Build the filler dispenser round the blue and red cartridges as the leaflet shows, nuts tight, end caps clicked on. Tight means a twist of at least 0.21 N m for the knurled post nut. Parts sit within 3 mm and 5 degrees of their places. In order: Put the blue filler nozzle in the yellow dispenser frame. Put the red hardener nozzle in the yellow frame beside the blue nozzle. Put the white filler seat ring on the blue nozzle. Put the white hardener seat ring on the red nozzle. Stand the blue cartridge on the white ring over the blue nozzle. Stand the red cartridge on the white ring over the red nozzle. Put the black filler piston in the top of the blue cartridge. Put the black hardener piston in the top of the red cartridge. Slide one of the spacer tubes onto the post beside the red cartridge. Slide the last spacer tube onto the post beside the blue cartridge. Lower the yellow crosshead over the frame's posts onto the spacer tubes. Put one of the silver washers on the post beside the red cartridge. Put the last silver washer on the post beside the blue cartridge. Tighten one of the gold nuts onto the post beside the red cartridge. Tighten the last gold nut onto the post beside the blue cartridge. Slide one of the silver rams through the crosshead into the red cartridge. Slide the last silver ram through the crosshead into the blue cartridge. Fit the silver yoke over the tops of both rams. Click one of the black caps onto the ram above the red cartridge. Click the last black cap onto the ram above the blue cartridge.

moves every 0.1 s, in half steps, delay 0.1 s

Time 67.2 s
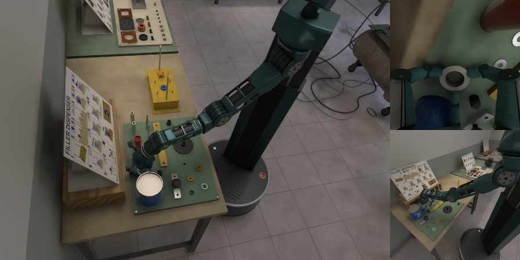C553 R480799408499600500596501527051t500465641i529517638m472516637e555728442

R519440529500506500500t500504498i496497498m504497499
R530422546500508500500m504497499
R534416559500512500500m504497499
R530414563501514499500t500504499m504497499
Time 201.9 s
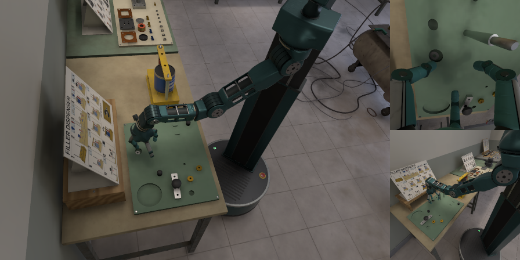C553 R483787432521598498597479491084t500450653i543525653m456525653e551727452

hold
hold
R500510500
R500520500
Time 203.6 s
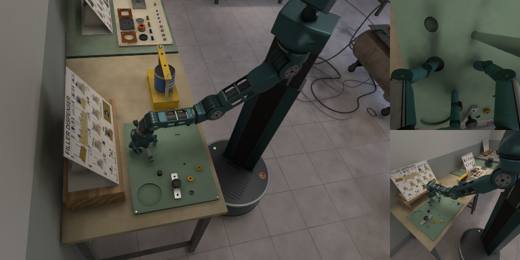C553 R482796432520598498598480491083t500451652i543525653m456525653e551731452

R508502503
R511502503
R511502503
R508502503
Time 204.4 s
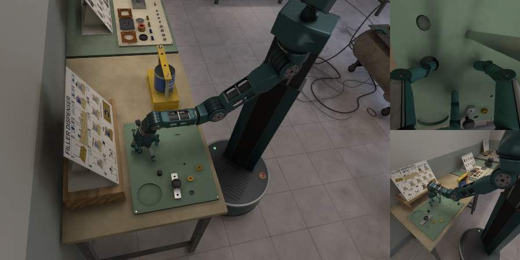C553 R485796433520598498598480491084t500449652i543525653m456525653e553734453

hold
hold
R504504501
R506504503
R506504503
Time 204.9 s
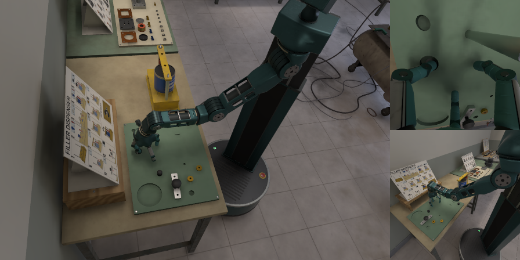C553 R485796433520598498598480491084t500449653i543525653m456525653e553734453

R506504503t500501500
hold
R501502501
R500500500
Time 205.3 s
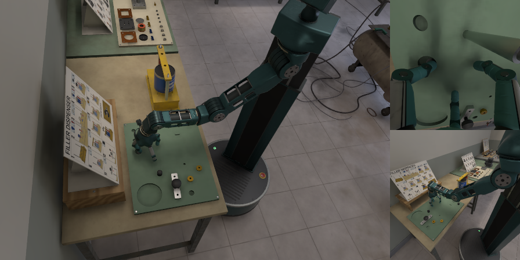C553 R486796434520598498598480491084t500450653i543525653m456525653e554735453

R497496500t500500499
R493494498
R487494498
R484494498
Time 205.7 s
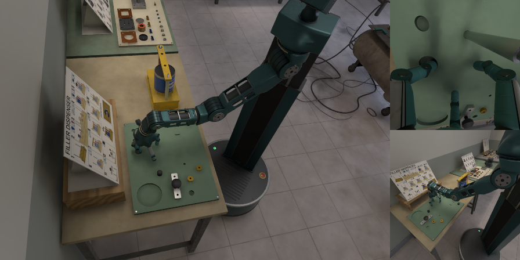C553 R485795433521598498597479491084t500450652i543525653m456525653e553734453

R484496501
R486498500
R489500500
hold
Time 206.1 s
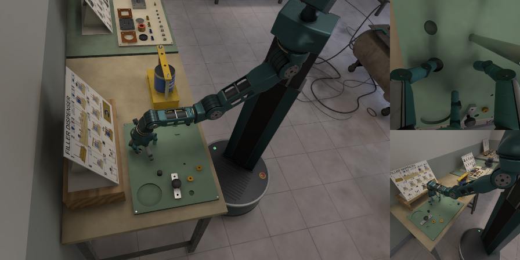C553 R482795433521598498597479491084t500450652i543525653m456525653e550730453

hold
hold
R500504500
R500510500
R500510500
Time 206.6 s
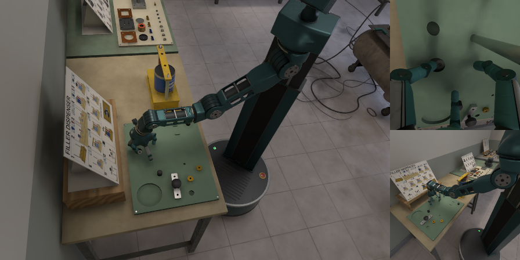C553 R481795433521598498597479491084t500450652i543525653m456525653e549729452

R501508501
hold
R503504500
R506502500t500500501
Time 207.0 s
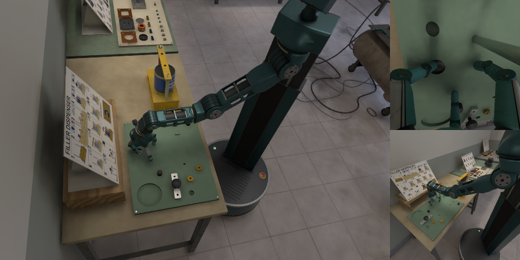C553 R481797434521598498597479491084t500450652i543525653m456525653e549729452

R507502499
R507502499t500500501
R507502499
hold
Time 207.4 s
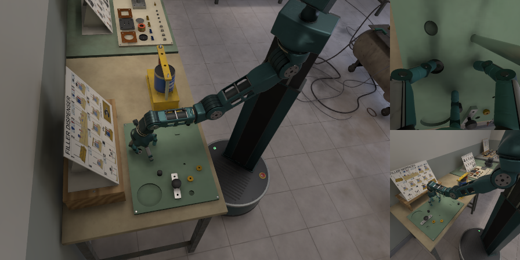C553 R482796433520598498598480491084t500449653i543525653m456525653e551731453

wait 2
R503502500t500502500
R503500500
R503496500
hold
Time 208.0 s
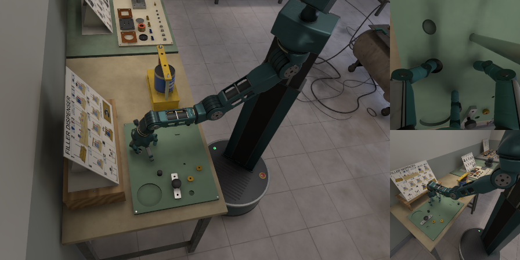C553 R483796433520598498598480491084t500450653i543525653m456525653e551731453

R500494500t500501499
R500492500
R503490500
R503492500
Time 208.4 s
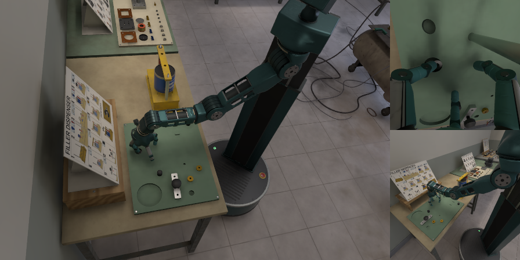C553 R483795433521598498597479491084t500450652i543525653m456525653e551731453

Rt500499500
R501498499
hold
hold
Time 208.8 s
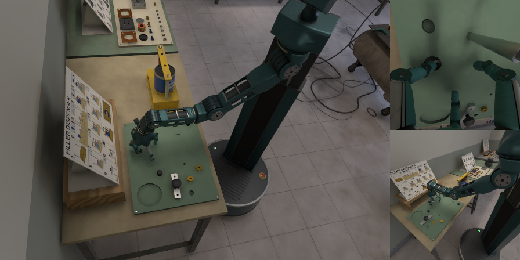C553 R483794433521598498597479491084t500450652i543525653m456525653e552732453

hold
R496500501
R492500500
R489502500
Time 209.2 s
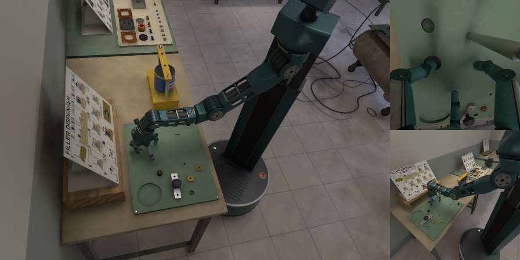C553 R483794433521598498597479491084t500449652i543525653m456525653e551732453

R490504501
R493506501
R496506501
R499506499
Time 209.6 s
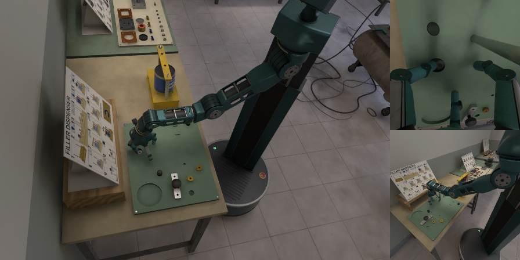C553 R481795433521598498597479491084t500449652i543525653m456525653e549729452

R499504499
hold
Rt500499501
R500502500
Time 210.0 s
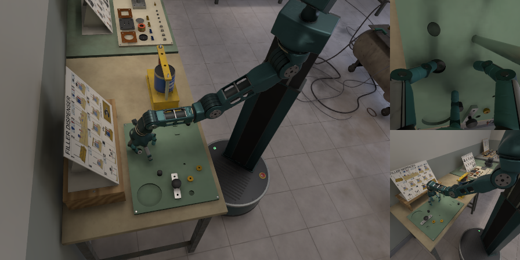C553 R481796433521598498597479491083t500451652i543525653m456525653e549729452

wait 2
Rt500498500
R500500500
R503502500
R506504500t500498500
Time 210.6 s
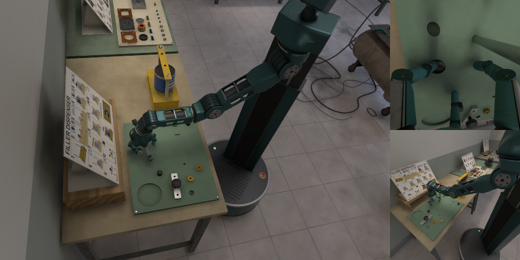C553 R481796433521598498597479491083t500450653i543525653m456525653e549729452

R507504499
R507504499t500500499
R508502500t500501500
R508502500
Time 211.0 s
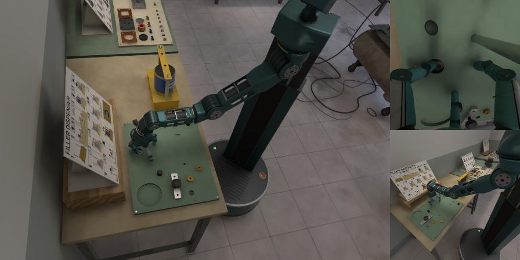C553 R482796433520598498598480491085t500448652i543525653m456525653e550730452

R506500500
R503498500t500501500
R503496500t500501500
R501494499
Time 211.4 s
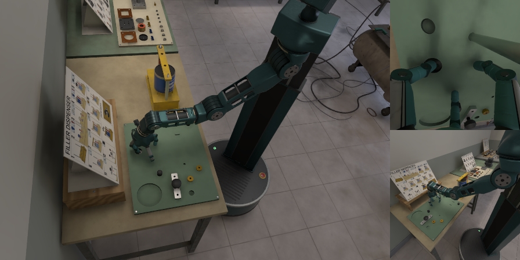C553 R483796433520598498598480491084t500449652i543525653m456525653e551732453

hold
R501496499t500502500
hold
hold
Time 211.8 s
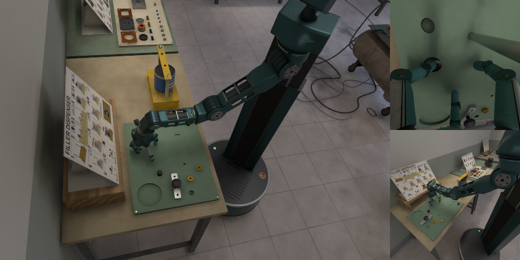C553 R483795433521598498597479491085t500449653i543525653m456525653e551732453

R501500501
Rt500503500
hold
hold
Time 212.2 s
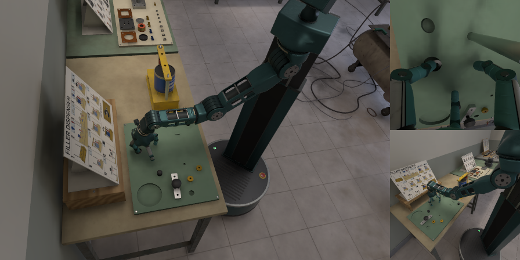C553 R483795433521598498597479491085t500449653i543525653m456525653e552732453

R503498500
hold
R503496500t500504500
R503496500
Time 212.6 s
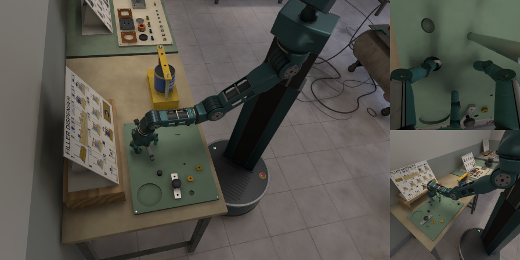C553 R483795433520598498598480491085t500449653i543525653m456525653e552732453

hold
hold
Rt500504499
hold
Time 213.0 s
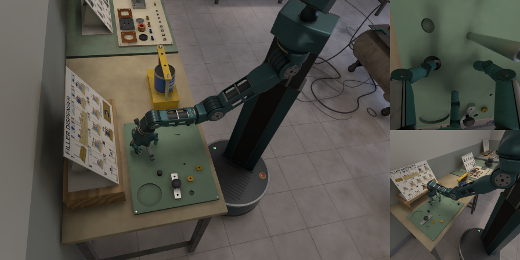C553 R483794433520598498598480491084t500449653i543525653m456525653e552732453

Rt500505499
R503498500
R506498500
R506498500
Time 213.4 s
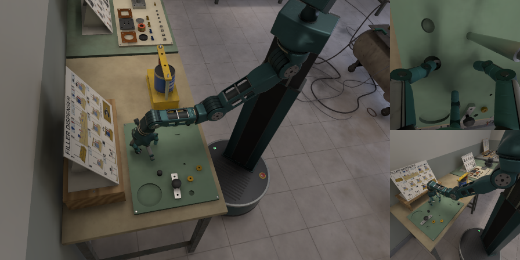C553 R483794433520598498598480491084t500449652i543525653m456525653e552732453

R506498500t500505500
R504498499
hold
hold
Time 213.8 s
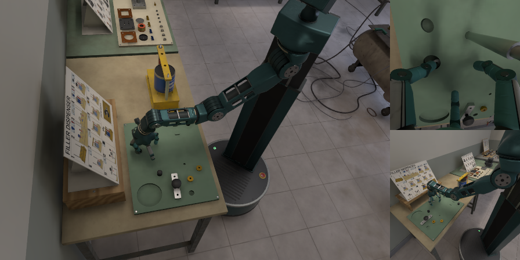C553 R484793433520598498598480491084t500449652i543525653m456525653e553733453

hold
R504500499
R507498499t500505500
R507496499
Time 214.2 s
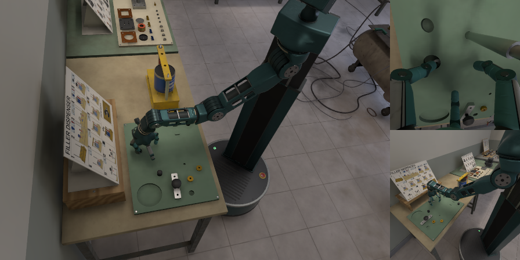C553 R484793433520598498598480491084t500449652i543525653m456525653e553733453

R507498499
hold
R504502499
hold
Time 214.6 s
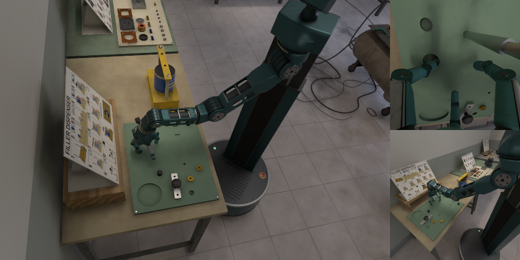C553 R484792433520598498598480491083t500450652i543525653m456525653e553734453

hold
hold
R507502499t500503500
R507500499
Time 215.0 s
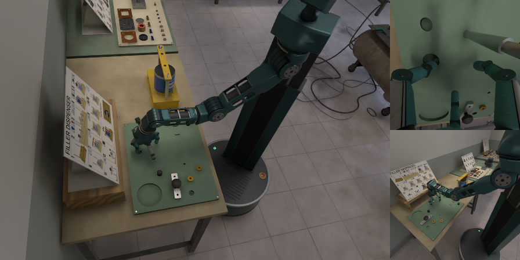C553 R484792433520598498598480491083t500451652i543525653m456525653e553734453

R507500499
R507500499
hold
Rt500502500
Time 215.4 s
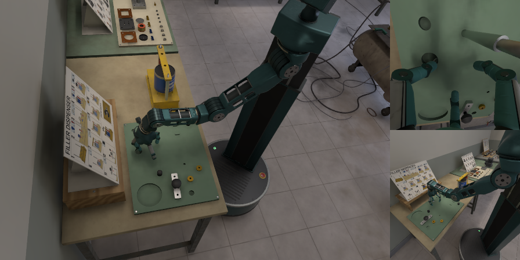C553 R485791433520598498598480491083t500451653i543525653m456525653e554735453

hold
hold
R503504497t500500499
R504502499t500499500
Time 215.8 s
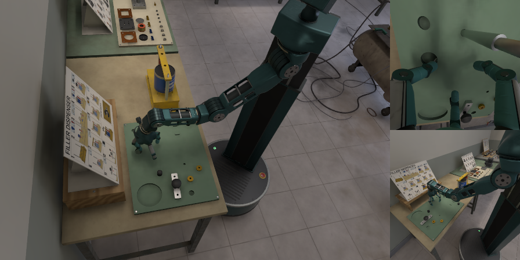C553 R486791433520598498598480491082t500452652i543525653m456525653e554735453

R504502499
R504502499
R504502499
R504502499
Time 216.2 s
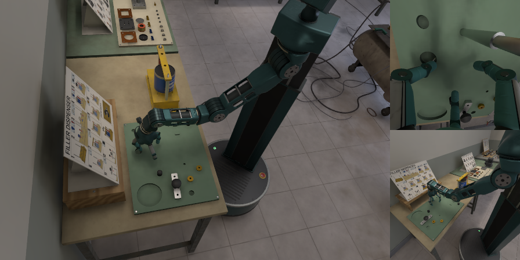C553 R486791433520598498598480491084t500450652i543525653m456525653e554735453

R504502499
hold
hold
hold
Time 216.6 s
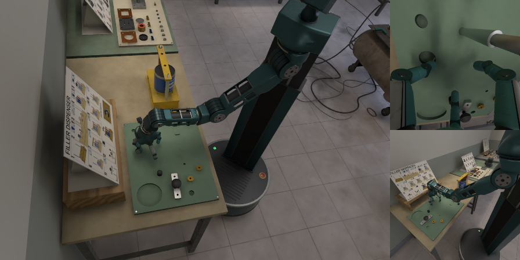C553 R487791433520598498598480491084t500450652i543525653m456525653e555736453

hold
R504502499
Rt500500501
R506502500
R503500500t500499500
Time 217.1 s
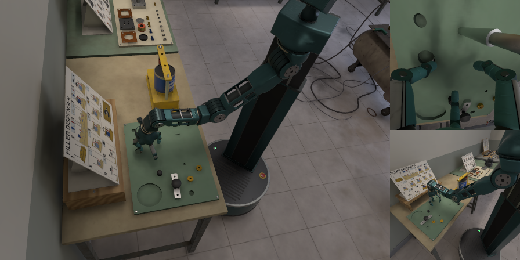C553 R487791433521598498597479491083t500450653i543525653m456525653e555736453

R503500500
hold
hold
hold
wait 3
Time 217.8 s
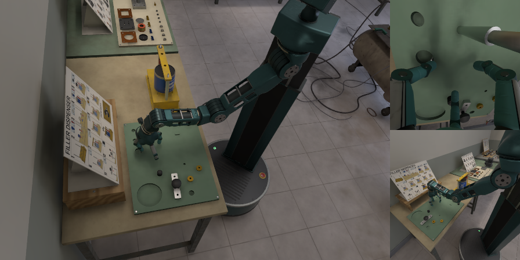C553 R488791433521598498597479491084t500449653i543525653m456525653e556736453

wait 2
R501496499
R503494500
R503492500
R500492500
R492494500
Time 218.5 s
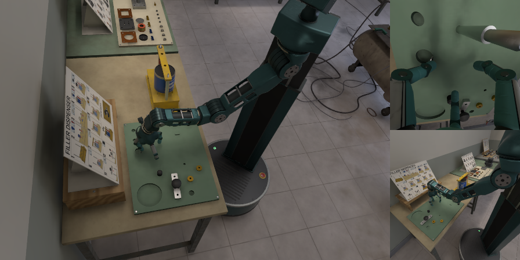C553 R488790433521598498597479491084t500449653i543525653m456525653e556737453

R484496501
R480502503
R482508501
R486514500
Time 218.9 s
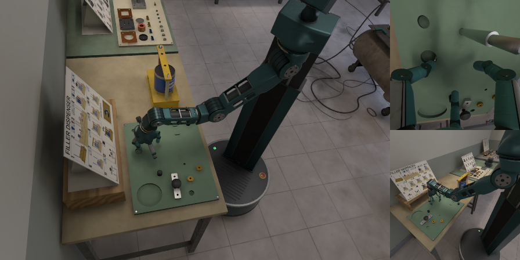C553 R486790433521598498597479491084t500449653i543525653m456525653e553734453

R493520501
R496522501
R500522500
R503516500
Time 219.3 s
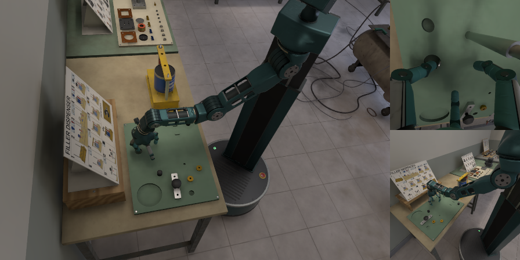C553 R484794433521598498597479491084t500449653i543525653m456525653e552732453

R506510500
R503504500
hold
hold
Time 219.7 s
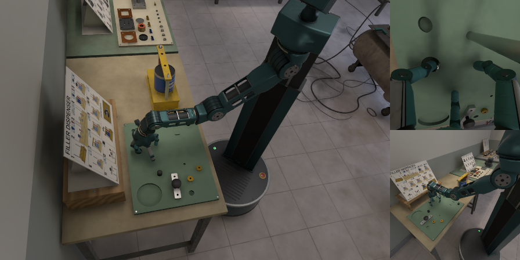C553 R484796433521598498597479491084t500449653i543525653m456525653e552733453

hold
R506498500
R510498502
R510498502
R506498500
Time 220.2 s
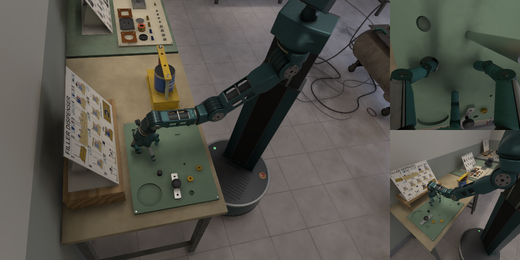C553 R485796433521598498597479491084t500449653i543525653m456525653e553734453

R504496499t500502500
R506494500
R508494500
R510496499t500503500
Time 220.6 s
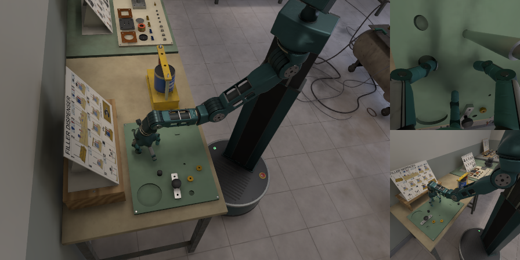C553 R486795433520598498597479491085t500448653i543525653m456525653e554735453

R507498499
Rt500504500
hold
Rt500504499
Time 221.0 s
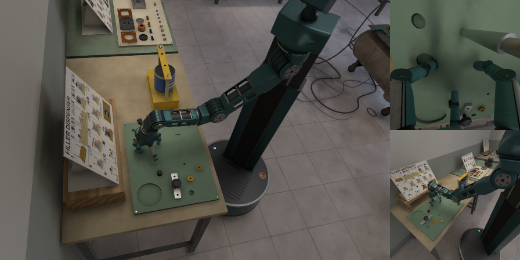C553 R487794433520598498598480491085t500448653i543525653m456525653e555736453

hold
R507500499t500504499
R513500499
R514500497
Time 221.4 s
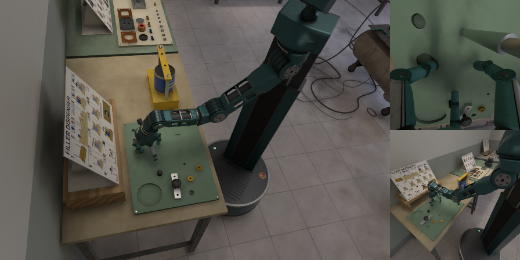C553 R487794433520598498598480491084t500449652i543525653m456525653e555736453

R514500497
R511500497t500502501
R509500497
R506500497t500500501
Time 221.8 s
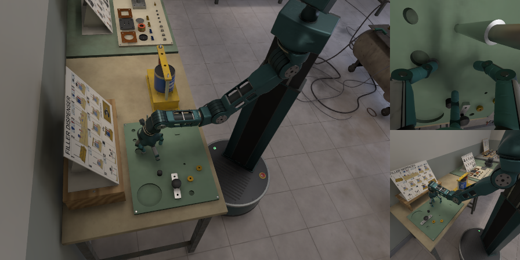C553 R490794433520598498598480491082t500453652i543525653m456525653e558738453

Rt500499501
Rt500498500
hold
Rt500497500
R500502494
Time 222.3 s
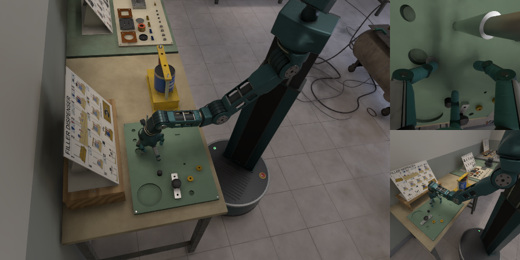C553 R490794433520598498598480491082t500452652i543525653m456525653e558739453

R502500487t500497500
R505502482t500497500
R505502482t500497500
R506502483
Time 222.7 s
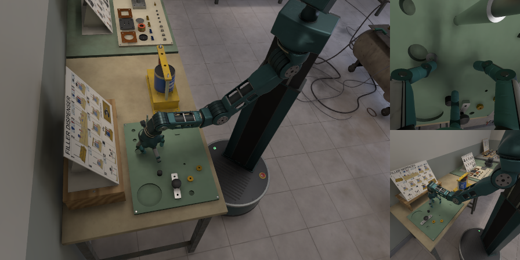C553 R491793430520598498598480491084t500450652i543525653m456525653e558739452

R504502485
R504500487t500500501
R502498490t500501500
hold
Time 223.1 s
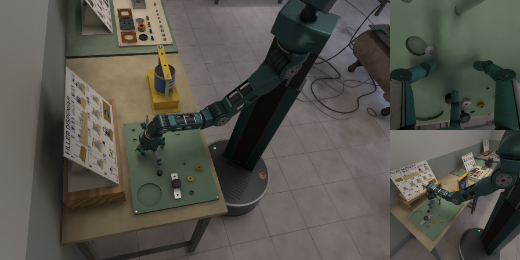C553 R492794427521598498597479491085t500448653i543525653m456525653e559739451

R500500497
hold
hold
R487490507500500506500t500503500i498499500m502499500
R473484515501500513500t500508497i493496496m507496496
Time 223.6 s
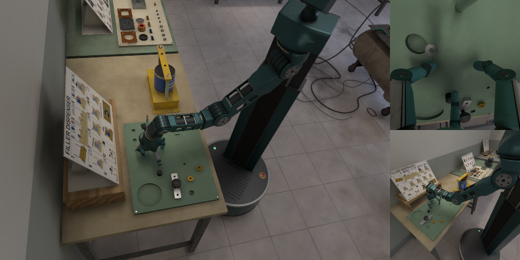C553 R492794427521598498597479491084t500449652i543525653m456525653e559738450

R454490525503500520500t500512492i490494491m510494491
R446504530502500525500t500511489i490494489m510494489
R447512529502500523500t500512488i490494488m510494488
R460514522501500518500t500511492i490494492m510494492
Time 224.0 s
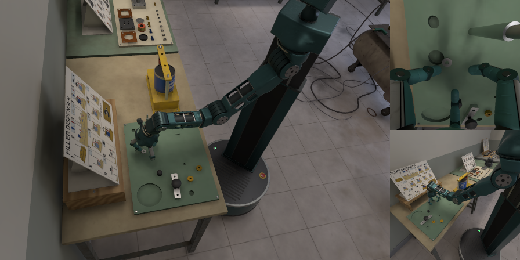C553 R482793432506600499599494491057t500463643i532518643m468518643e558739452

R476508512i491495495m509495495
R493504504500500506500t500504498i498499498m502499498
Rt500502499i497498499m503498499
Rt500503499i498499500m502499500
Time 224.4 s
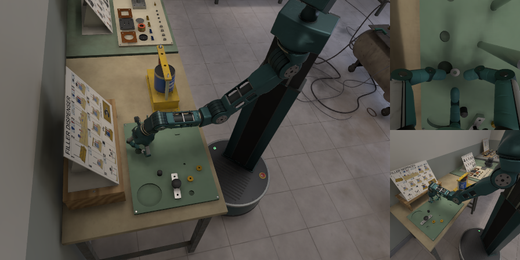C553 R478794434500600500600500491038t500473637i523514636m476514636e558739454

Rt500494503i496498499m504498499
R500502500t500502500i499499500m501499500
R500512500i498499499m502499499
R500522500t500507496i497498498m503498498
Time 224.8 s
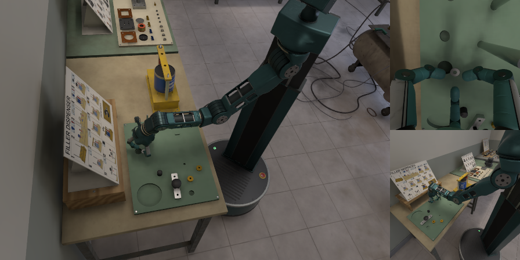C553 R478794434500600500600500491034t500472637i521512636m479512636e558739454

R501526499t500502500i500500501m500500501
R501526499
R500520500t500499501
R500514500
